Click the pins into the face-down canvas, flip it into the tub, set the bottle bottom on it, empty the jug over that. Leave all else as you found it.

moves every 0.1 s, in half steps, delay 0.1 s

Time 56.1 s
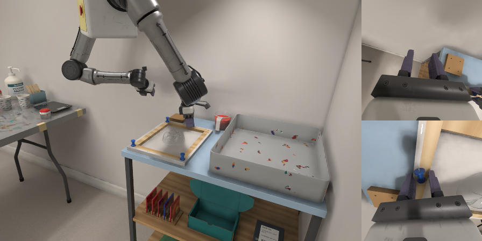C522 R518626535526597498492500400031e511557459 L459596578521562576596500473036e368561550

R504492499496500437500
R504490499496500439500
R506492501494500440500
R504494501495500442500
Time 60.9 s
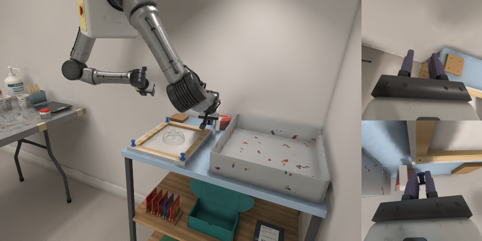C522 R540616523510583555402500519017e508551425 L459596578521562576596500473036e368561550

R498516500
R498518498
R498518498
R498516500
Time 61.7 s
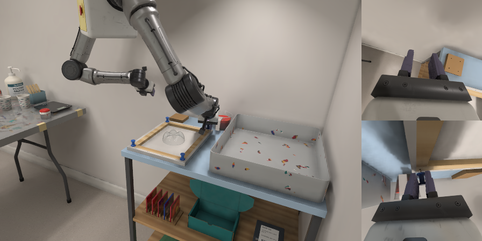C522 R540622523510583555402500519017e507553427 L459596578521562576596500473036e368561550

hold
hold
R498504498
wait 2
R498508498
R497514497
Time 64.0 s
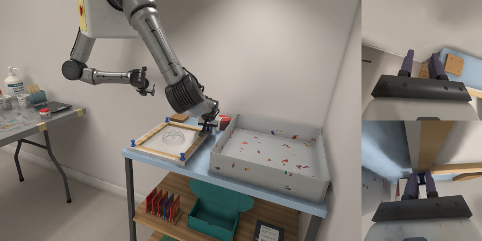C522 R540625523510583555402500519023e507553428 L459596578521562576596500473036e368561550

hold
hold
R500494500
R500488500
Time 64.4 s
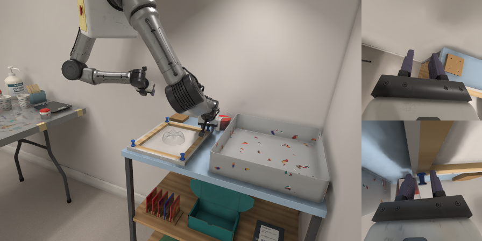C522 R540625523510583555402500519036e507553428 L459596578521562576596500473036e368561550

R500478500
R500470500
R500466498
R491464496503500503500
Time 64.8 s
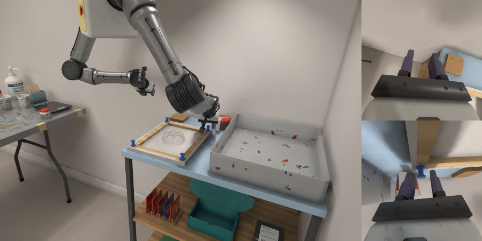C522 R540620523510583555402500519036e507552427 L459596578521562576596500473036e368561550

R462458484514506517500
R429452467526514535500 L501498496498502500500
R405452452533524548500 L513492475485508497500
R399452443537532555505 L527482449470516495500
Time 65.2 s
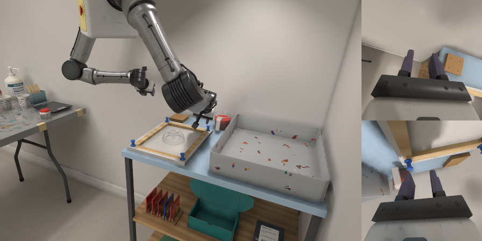C522 R530610518501577564405481524036e505549418 L459595577522563575596499472036e368561550

R399460435534542558500 L543476420456526496500
R405468427527550557540 L555476397448536497500
R412482422521558557540 L559482388447542502500
R423494421514560552540 L554490393452542505500
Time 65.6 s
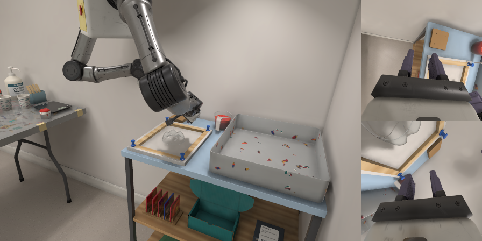C522 R509602504497559580433439542038e492541398 L469591559536582544588485455036e371562548

R449500446506540536540e437474457 L535494430470528505500e541520534
R479500480503516514540e480488484 L514498472488512501500e533522574
R502500502502504502534 Le528518594
R500502502500500500500 Le532514595
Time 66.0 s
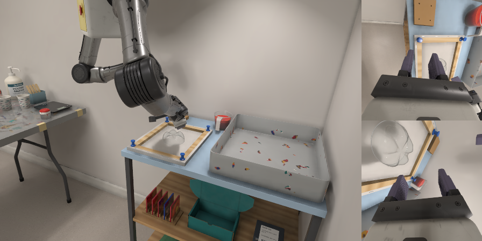C522 R501602495505555583458426552074e479536388 L475590547540589522580477445036e379566554

Le537508592
Le543506589
R498502498500502500500 L502502500500502502540e547502582
R479510470497520515500e452496486 L517508467491516506540e555504545
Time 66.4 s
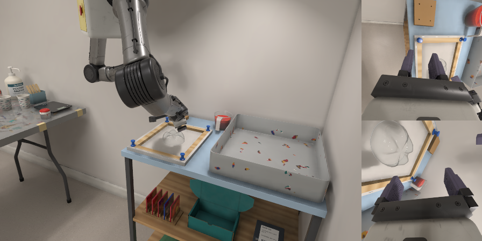C522 R501602495505556583458426552094e479536388 L475590547540589522580478445036e386568573

R455522436493544532500e395486473 L536514426480532513540
R438536409487558540500e349484475 L546524397476542520540
R435546402478562540500e320484494 L549534392481544523540
R439554403473558535500e313486518 L549544399487542525540e597506459
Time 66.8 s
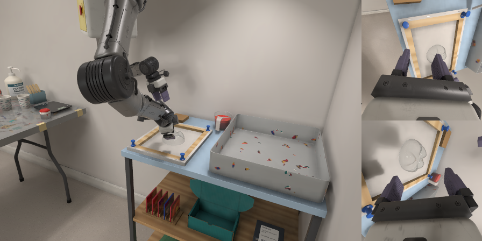C522 R489609479519566573501426567094e451533384 L484595529531595500565478428060e404571574

R438558401468554532500e324486538 L545554401496540528534e605500456
R451562421473540525500 L543562410503534530500
R471566455483522514500 L542568415509528529500
R492558483493508504500 L537560428510520524500
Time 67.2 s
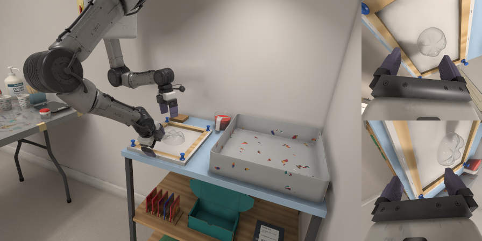C522 R479620463524581554532441574094e428531389 L492606511512599495550489414092e421570566

R500542498498502500500 L526546451508514517500
R498526500 L512530471507508511500
R500512502 L505516487503504505500
R500504500
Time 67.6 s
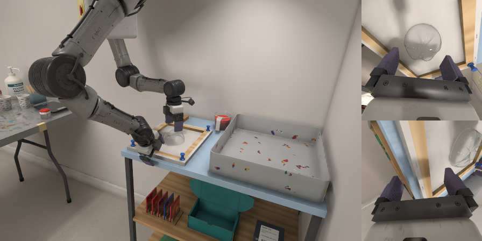C522 R479628463524582552534442574094e427535393 L497615501500600500543500410094e434567555

hold
hold
hold
L500502500
L500512500500498500500
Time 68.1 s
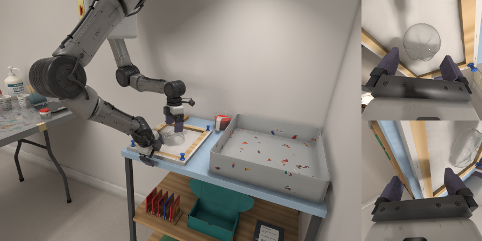C522 R479628462524582552534442574094e428536393 L497615501500600500543500410094e435567554

L500522500
L498534500500496500500
L498540500500494500500
L498536500
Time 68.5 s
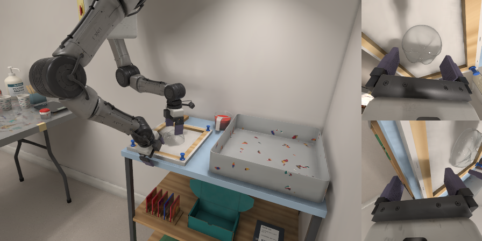C522 R479628463524582552534442574094e427536393 L497619501500600500544500410094e434567554

L500528498
L500518498
L500512500
Le510498510
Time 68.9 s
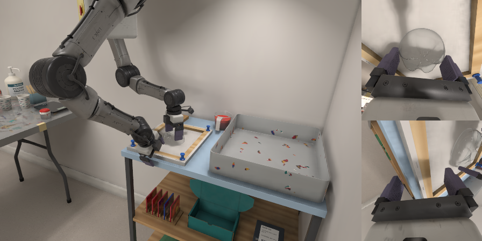C522 R479628462524582552534442574094e427536393 L497626501500600500546500411094e435567553

L498506502500500500496
hold
hold
hold
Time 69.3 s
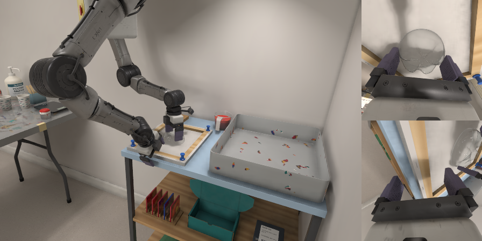C522 R479628463524582552534442574094e428536393 L497626501501600499546499411094e436567554

L498504500
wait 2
L498498500
L498488500
L500468500
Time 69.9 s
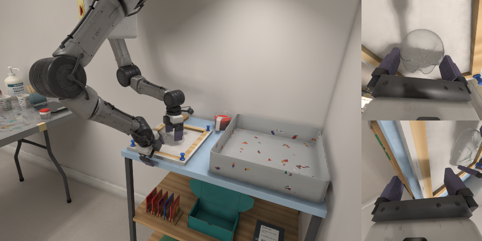C522 R479628463524582552534442574094e428536393 L496626501500600500546499411091e436567554

L500452500
L501444506500496500500
L501446512500488502500
L502458528500474502500
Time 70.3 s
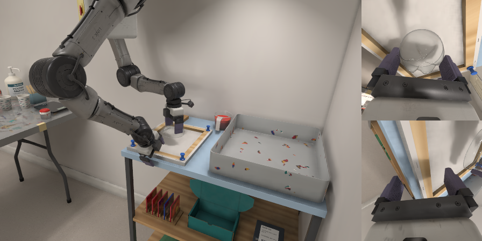C522 R479628463524582552534442574094e428536393 L497614503500600500549500413091e435567556

R500502500 L502470545500462500500
R500512500 L501480557500454500500
R500522500 L502486561500452500500
R502532498 L504490561502452500500
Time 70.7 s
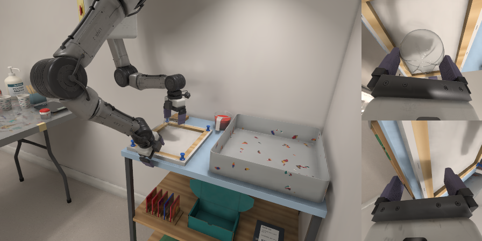C522 R479630463524582552534442574094e428536393 L497610512500600499571499429091e431568559

R501538496 L504494563502452500500
R497532486 L504494561500452500500
R490518474 L502496563500450500500
R483508463 L504496561500452500500
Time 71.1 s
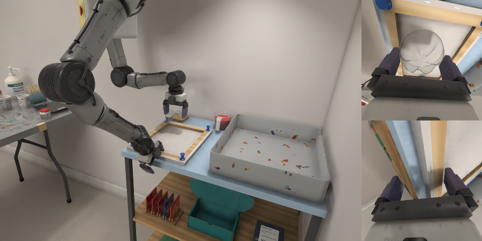C522 R479636461524582552534442574094e432539394 L498608525500600500591500458091e426570562

R480504457 L504498561500452500500
R479504453 L502498561500452500500
R480504455 L502500561500452502500
R482502465 L502500561500452502500
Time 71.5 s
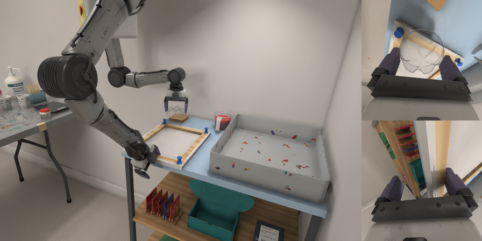C522 R475637452525581553534442574094e436534388 L498607538500600499600500493091e421570564

R487502478500500500500 L504498561500450500500e486502493
R495500495511500495500 L502500563502452500500e488500491
R501498504524500488500 L502502561502452500500
R510492510539500481500e598508490 L506502560500452500500
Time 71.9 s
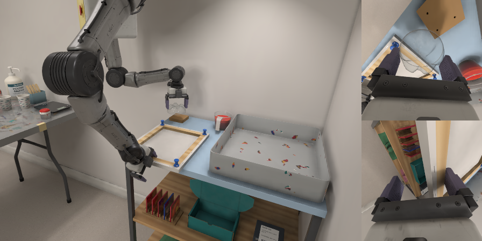C522 R473637449527577558532436570094e442531384 L499608552500600500596500529091e419571563

R509488514552500476481e577522507 L504502563500452500500
R506484515558500475500 L502502563500452500500
R506482515560500474461 L501504559500454500500
R506480515559500472500 L503504549500462500500
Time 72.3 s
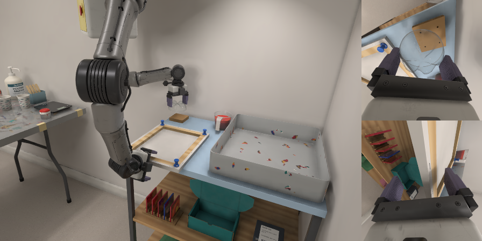C522 R475634452539540583517408536094e459538387 L500608566500600499577500564091e419571562

R506480515557500473460 L502502534502472500500
R503484512548500479460 L500500518502484500500
R504490507535500484460
R503494503519500492460
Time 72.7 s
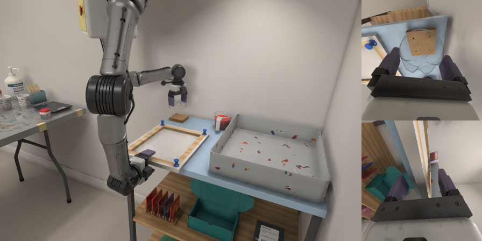C522 R475631454542505591503400505064e458547395 L500608571500600500567500574091e419571561

R500496502505500497460
R500498500500500500460
R500500500500500500460
R502500500500500500467
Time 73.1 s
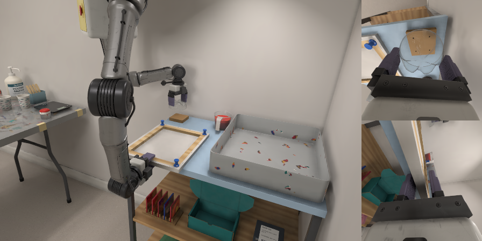C522 R476630454542500591500400500028e458549399 L500608571500600500567500574091e419571561

R500500500
R500500500
hold
hold
R500488500
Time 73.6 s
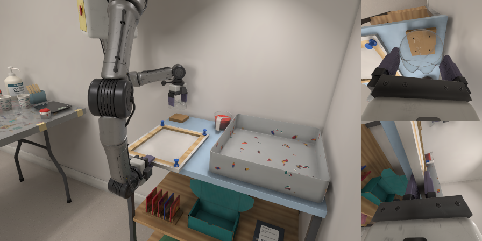C522 R476630454542500591500400500014e458549399 L500608571500600500568500574091e419571562

R502474498
R501452496502500498500
R500434498501500494500
R500416500499500488500
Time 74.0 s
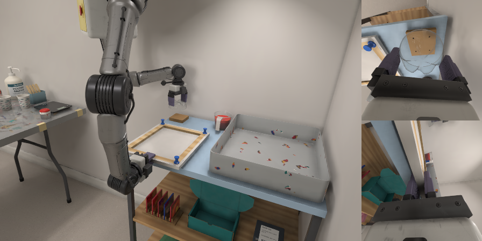C522 R476625454542502591501400502014e458545393 L500608571500600500568500574091e419571562

R502404502498500482500
R510402500493500471500
R518408498486498458500
R526414496479498445500
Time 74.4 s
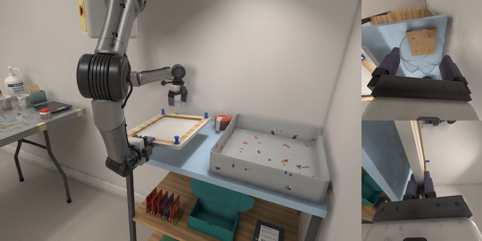C522 R477607454542502591488401508014e460530381 L500608571500600500568500574091e419571562

R530418497476498438500
R536422496475500436500
R544426494477500435500
R555430491477498435500
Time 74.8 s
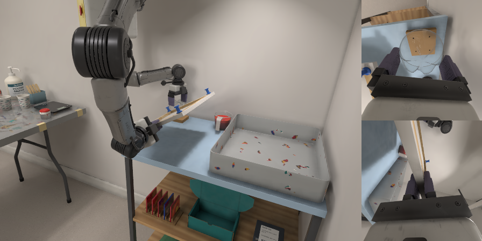C522 R483589453542502591449418526014e463516373 L500608571500600500568500574091e419571562

R568432491476498438500e554442484
R579434488476500440500e586438491
R586436489478500439500e609436502
R588440488478498439500e620434514
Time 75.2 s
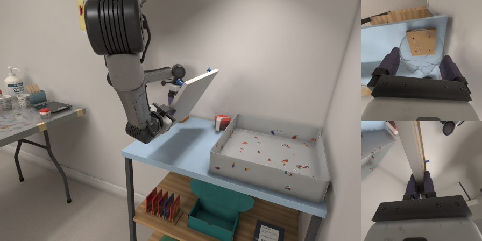C522 R497575451542502591420455539014e475503370 L500608571500600500568500574091e419571562

R588444488476498440500e614434523
R591456487476498440500e595442528
R595468486476498442500
R601482485476498442500
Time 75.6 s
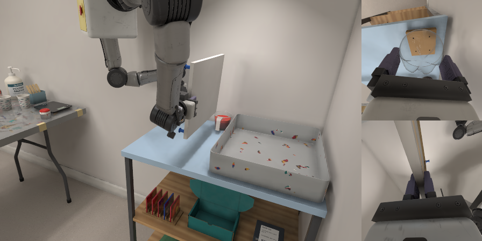C522 R516564449542501591409501542014e499489374 L500608571500600500568500574091e419571562

R603490485477500444500
R603492485479500443500
R603492485479500443500
R603500485476500442500
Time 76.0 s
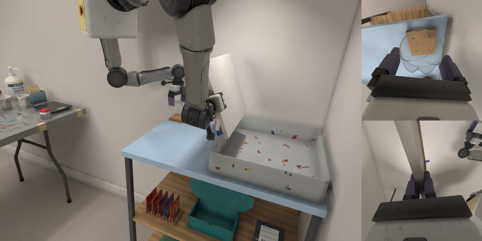C522 R537561445541501591419545536014e504485376 L500608571500600500568500574091e419571562

R603508485475500442500
R601520485473500443500
R601528483473500443500
R599534486473500443500
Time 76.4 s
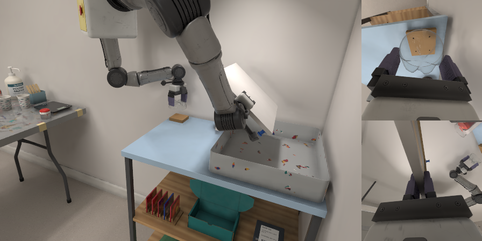C522 R559563442540504592445581521014e499495375 L500608571500600500568500574091e419571562

R595534486473500445500
R576528491478502456500
R554520494487502468500
R528512496494500481500
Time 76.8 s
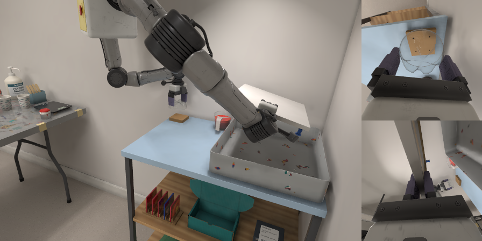C522 R578570439541508591480598501014e500513381 L500608571500600500568499574091e419571562

R512506497
R504500499502500498500
hold
R500496500505500497500
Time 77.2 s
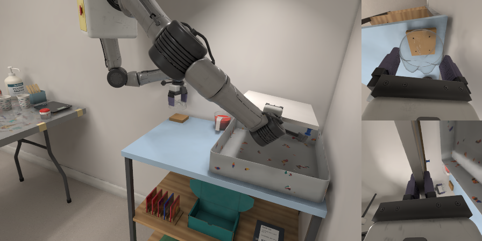C522 R582572439541509591488599496014e501516384 L500608571500600500568500574091e419571562

R500498500
hold
hold
R505512505498500498500
